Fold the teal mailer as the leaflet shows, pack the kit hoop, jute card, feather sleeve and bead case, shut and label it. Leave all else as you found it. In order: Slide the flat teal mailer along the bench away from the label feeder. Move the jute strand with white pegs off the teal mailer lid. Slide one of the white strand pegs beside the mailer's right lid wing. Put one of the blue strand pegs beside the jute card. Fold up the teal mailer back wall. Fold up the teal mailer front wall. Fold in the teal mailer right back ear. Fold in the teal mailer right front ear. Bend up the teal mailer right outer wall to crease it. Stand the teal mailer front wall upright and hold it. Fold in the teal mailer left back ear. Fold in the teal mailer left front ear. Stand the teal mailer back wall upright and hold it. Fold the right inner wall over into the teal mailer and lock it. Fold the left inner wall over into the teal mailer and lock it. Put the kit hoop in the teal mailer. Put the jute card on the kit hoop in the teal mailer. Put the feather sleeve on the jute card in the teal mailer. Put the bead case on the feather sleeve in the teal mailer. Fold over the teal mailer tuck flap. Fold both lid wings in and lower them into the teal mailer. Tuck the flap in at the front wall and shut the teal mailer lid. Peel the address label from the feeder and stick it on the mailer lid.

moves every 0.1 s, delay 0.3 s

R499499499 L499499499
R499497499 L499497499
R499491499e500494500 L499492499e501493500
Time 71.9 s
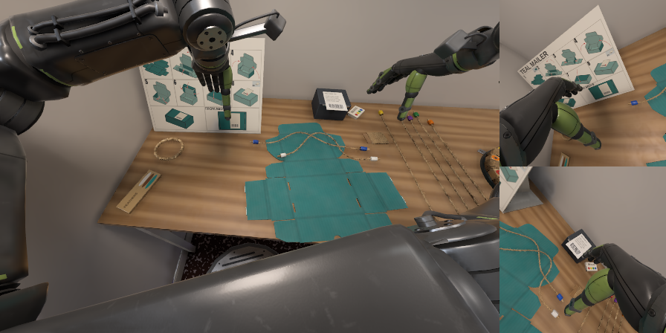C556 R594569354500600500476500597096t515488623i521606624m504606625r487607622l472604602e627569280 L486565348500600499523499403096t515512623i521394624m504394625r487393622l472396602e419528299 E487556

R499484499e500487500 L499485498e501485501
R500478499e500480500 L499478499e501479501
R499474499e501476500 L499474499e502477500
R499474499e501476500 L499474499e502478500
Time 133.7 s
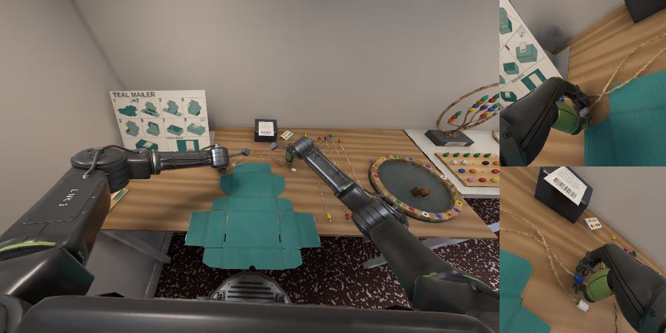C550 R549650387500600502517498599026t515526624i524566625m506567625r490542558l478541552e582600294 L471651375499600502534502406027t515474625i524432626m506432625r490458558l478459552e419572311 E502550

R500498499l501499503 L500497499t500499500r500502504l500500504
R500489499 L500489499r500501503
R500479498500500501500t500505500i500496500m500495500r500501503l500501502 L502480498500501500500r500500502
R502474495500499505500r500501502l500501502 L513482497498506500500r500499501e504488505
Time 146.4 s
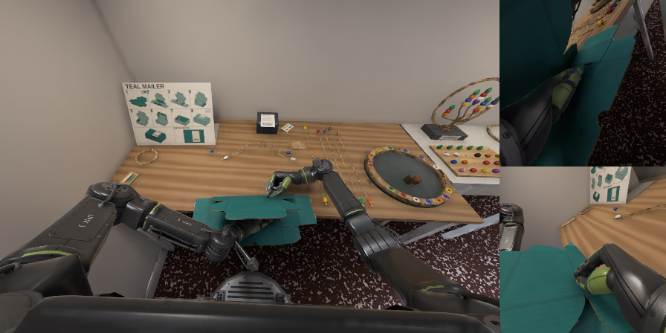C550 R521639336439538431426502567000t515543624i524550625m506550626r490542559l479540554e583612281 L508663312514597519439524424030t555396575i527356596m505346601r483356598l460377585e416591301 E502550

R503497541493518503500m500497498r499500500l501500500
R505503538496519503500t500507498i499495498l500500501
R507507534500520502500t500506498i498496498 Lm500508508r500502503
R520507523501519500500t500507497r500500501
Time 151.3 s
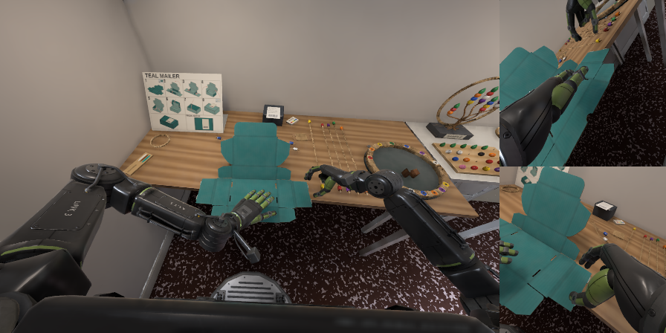C550 R561631341457590500481491598057t515510624i524583625m506583625r490540566l478539560e618600249 L507645313513598516439521424038t570408580i526359599m504349604r482355598l460377585e414580306 E502550

Lt457538489m500503499r501503500
Lt482515490
Lt494505495
hold
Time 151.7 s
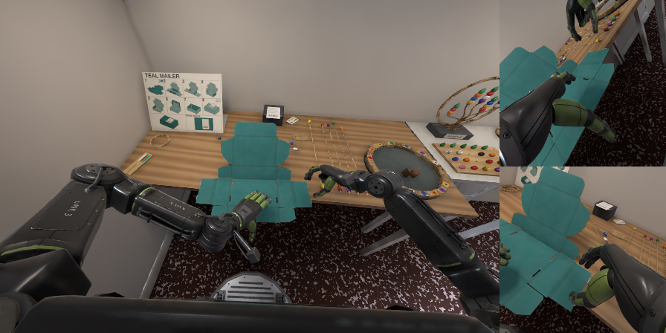C550 R561631341457590500481491598057t515510624i524583625m506583625r490540566l478539560e618600249 L507645313513598516439521424096t526528613i521370607m504367608r487368604l468375583e414580306 E502550

Le496509493
L500499499e490521484
Le488528478
Le489530475
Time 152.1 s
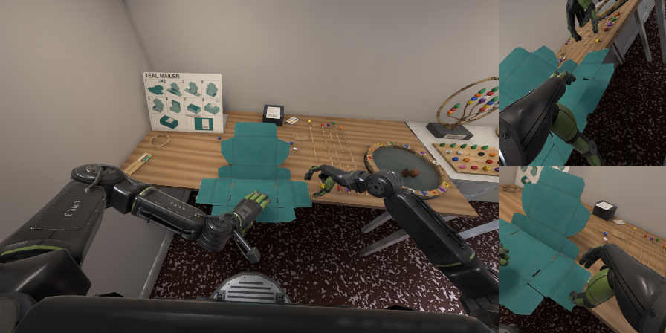C550 R561631341457590500481491598057t515510624i524583625m506583625r490540566l478539560e618600249 L507645313513598516439521424096t515536607i521370607m504370608r488369604l469375583e413582305 E502550

Le491529474
Le494528473
L500499499e496527473
Le498526472
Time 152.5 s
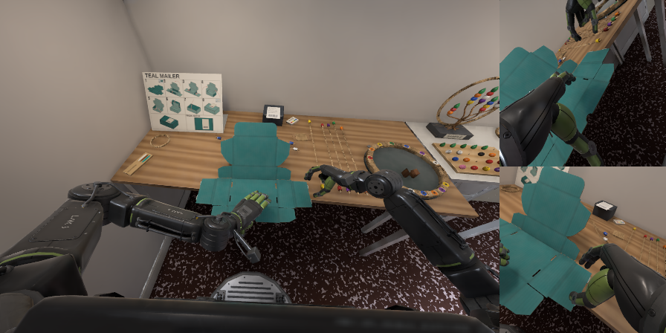C550 R561631341457590500481491598057t515510624i524583625m506583625r490540566l478539560e618600249 L507645313513598516439520423096t515536606i521370607m504370608r488369604l469375583e409594295 E502550

Le500525471
Le502525470
L500499499e505524470
L500499499501501499500e507523469
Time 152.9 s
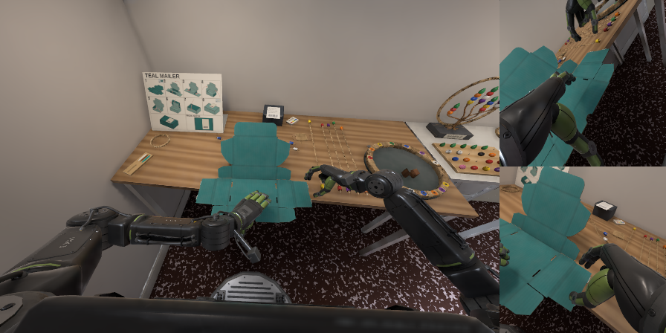C550 R561631341457590500481491598057t515510624i524583625m506583625r490540566l478539560e618600249 L507645313512598516439520423096t515536606i521370607m504370608r488369604l469375583e408605283 E502550

Le509522468
L500499499e512522468
R490500491503500497500 L497499505500503501500e507511483
R474503477509500492500 L493499515499510503500e495492510
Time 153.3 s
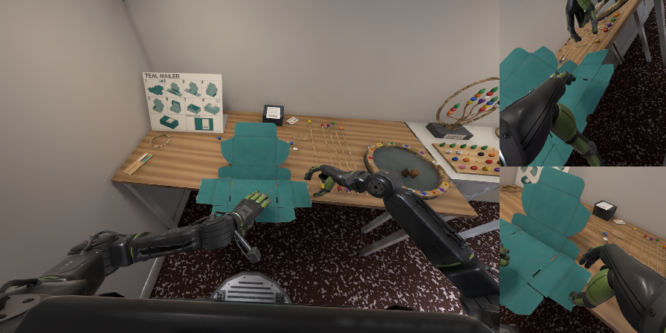C550 R561631341457590500481491598057t515510624i524583625m506583625r490540566l478539560e618600249 L507645313513598516439520424096t515536606i521370607m504370608r488369604l469375583e410613273 E502550

R461504466513499489500 L489499523498516505500
R456503463514499488500 L488500526498517505500
R457504464514499488500 L488500525498517504500
R458504464514499488500 L489499525498517504500
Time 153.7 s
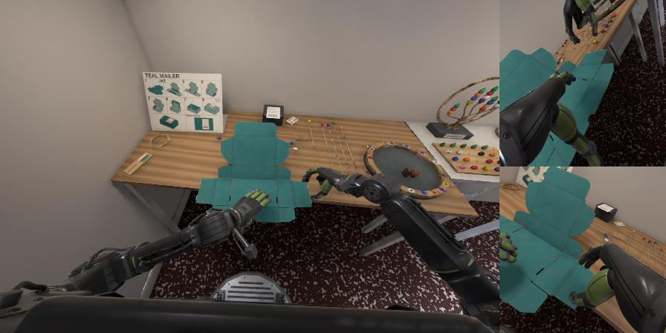C550 R556632337462592505480487597057t515510624i524583625m506583625r490540566l478539560e617602246 L506645316512598514433519428096t515536606i521370607m504370608r488369604l469375583e412616268 E502550

R461507467515500489500 L489499525498517504500
R464513472516501491500 L489499525498517505500
R469521481517502495500 L490499525497517505500
R476529492518502500500 L490499525497517504500
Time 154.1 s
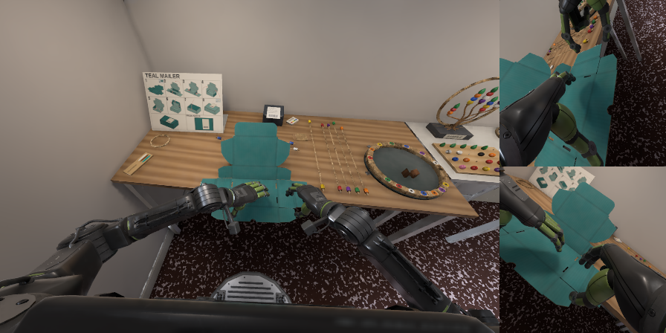C550 R537635321479594526474469591057t515510624i524583625m506583625r490540566l478539560e601616229 L501646328507599508414510450096t515536606i521370607m504370608r488369604l469375583e406602284 E502550

R483531501517502503500 L490499525498517504500
R488528509514502503500 L491499525498517504500
R492519517510501502500 L491501525498517505500
R497508523 L491504525498517505500
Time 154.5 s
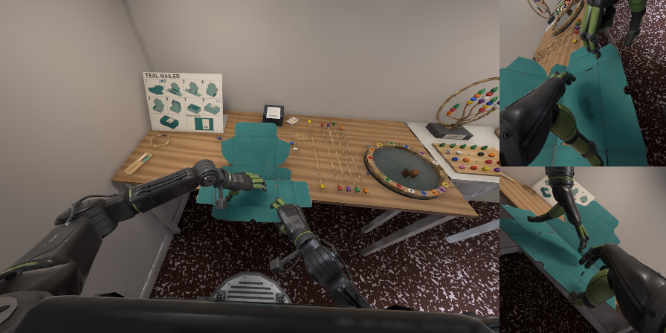C550 R526643315485587547475451583057t515510624i524583625m506583625r490540566l478539560e587620213 L497646338503600504405504470096t515536606i521370607m504370608r488369604l469375583e407595293 E502550

R501500520 L493509520499514504500
R502499510 L496516512500508502500
R501499501 L498520504500504501500
R500498498 L499520500
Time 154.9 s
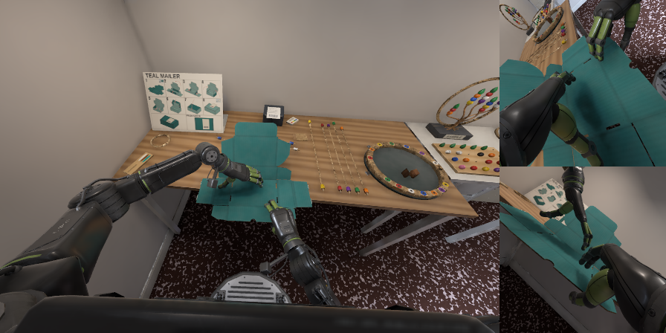C550 R522651323483579559478439576057t515510624i524583625m506583625r490540566l478539560e574624211 L492648350496600500400496497096t515536606i521370607m504370608r488369604l469375583e417590302 E502550

L500515499
L499511498
R501493500500502500500t500504500i500498500m500498500 Lm499502504
R502482499498505500500t500509500i500496500m500496499r500500498l501501498 Li500501501
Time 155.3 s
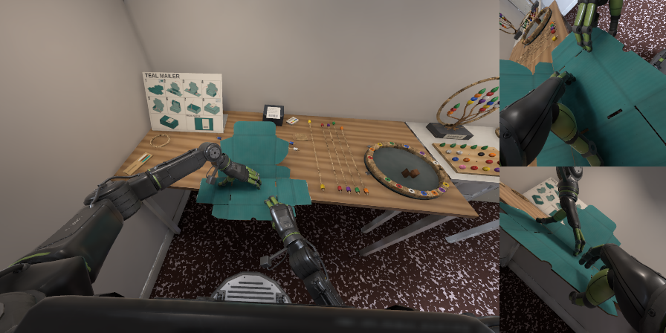C550 R522651324483579559478439576057t515510624i524583625m506583625r490540566l478539560e574624212 L491655352496600500400496503096t515536606i521370607m505368606r488369604l469375583e420593302 E502550

R502474501496508500500t500502500i500499500m500499500r500500501l501500500e496502503 Lm498503504
R502471505496510499500t500506500i500499500m500499500r500500499l500500499e494505512 Lm498504505
R502472511495511499500t500509500i500497500m500498500r500500497l500500497e491509521 Li500502502m498505506
R503475518494512500500t501513499m500496499r500500497l501500497e487511530
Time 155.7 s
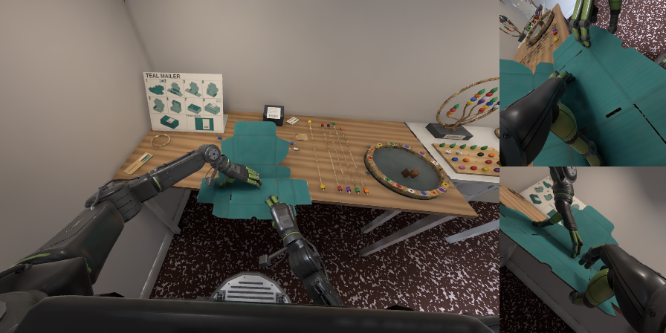C550 R523647324486580558481440578053t515512624i524580625m506580625r490540565l479539559e573624212 L491656353499600501400499503096t515536606i521369606m505367605r488369604l469375583e419593302 E502550

R503480523494512500500t501510499m500498499r500500497l501501497e487511538 Li501503502m498506506
R503486527495511500500t501510499m500498500r500500497l501501498e488509542
R502493530495508500500t501510499l500500498e494506545 Lm499507505
R501498531495504500500t501514499i499496500m500496500r500500497l500500498e503502546 Lm500508505
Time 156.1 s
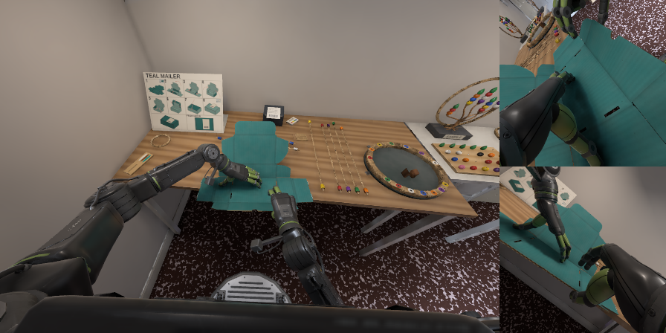C550 R524636330496584553494446584049t515513625i524578625m506578625r490540563l479539556e568628224 L491655353500600501400500503096t515536606i520369607m504367607r488369604l469375583e419593302 E502550

R501504530494501500500t502514498i499495499m500496499r500501497l500500498e510498543 Lt499500500m501509506
R502510528494500500500t501511499m500497500l500501498e513496539 Li501502501m503510506
R502510521496500500500t501500500i501502500m500502501r500500505l500499504e511496528 Lm503510506
R502506511t500497501e506498513 Li501501501m504510506
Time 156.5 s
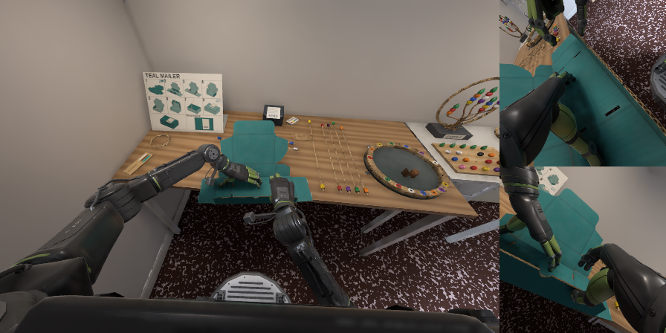C550 R524635341501588547502453588043t514517624i523575625m506575625r490540559l479540554e568629242 L492655353499600501400499502096t515536606i521371607m501367607r488369604l469375583e419593301 E502550

Re502500503 Lm504511506
Rr500500502
Rr500500502l501500502 Lm504512506
R502496491501500501500t500506500i500495500m500495500r500500502
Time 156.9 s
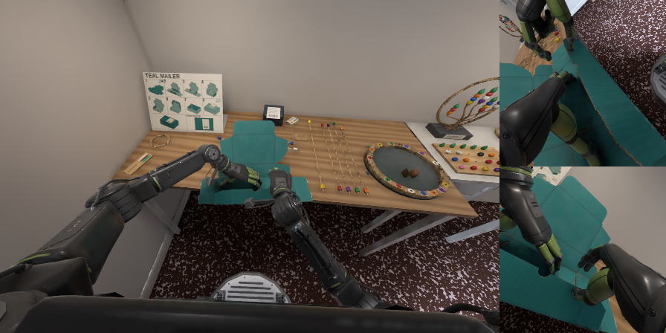C550 R524637347501591542503458591043t515517625i524576625m506576625r490540563l478539557e570628249 L492656353499600501400499502096t515536606i522371607m502367607r488369604l469375583e419594301 E502550

R503486474502499503500l500500502 Li499500500m505513507
R507481470499498506500t500506500m500495500r500500501 Li499500500
R511484481493497509500t500500499i500495500m500495500 Lm505513507
R514488494489496511500m500495500 Li500499500m505514507
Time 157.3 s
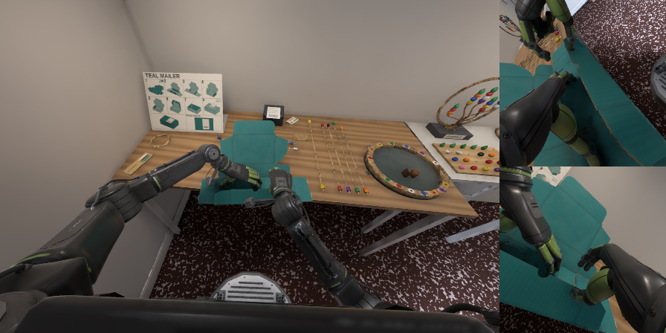C550 R525636345500590543503457590040t515518625i524574625m506574625r490540565l479539559e572629245 L492655353499600501400499502096t515536606i522371608m503367607r488369604l469375583e419594301 E502550

R515491500487495512500i500495500m500495500 Li500499499
R518492504487495513500i500495500m500495500
R523492509489496515500i500495500m500495500e528489516 Lm503513507
R528494515490496516500i500495500m500495500e530487514
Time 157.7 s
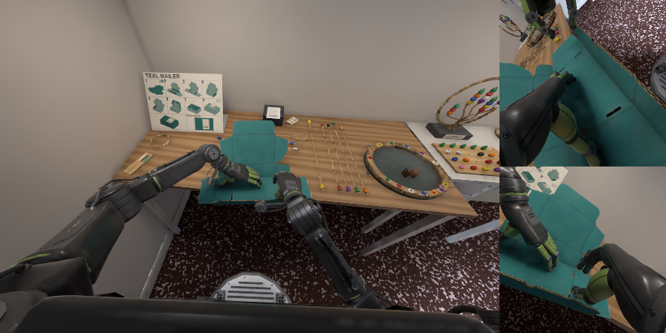C550 R529629338485593533504467594032t515520624i524568625m506567625r490540566l478539560e579627246 L492655353499600501400499502096t515536606i521370607m504369607r488369604l469375583e419593301 E502550

R533496522492497516500i500495500m500495500
R536496527493498517500i500495500m500495500
R537496528493498517500i500495500m500495500
R535498530493498517500i500495500m500495500 Lm502512507
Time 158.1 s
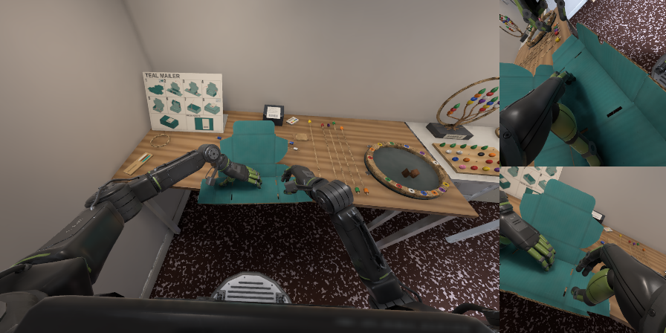C550 R539627343464592516503484599027t515519624i524562625m506561625r490540566l478539560e590622253 L492655353500600501400500502096t515536606i521370607m505370608r488369604l469375583e419593301 E502550

R531502533494498517500i500495500m500495500
R522507533496499515500i500495500m500495500
R511513533497499512500t500503500i499499499m500499499 Lm501512507
R500518531499500508500t500509500i499498499m500498499r500500499l501500499
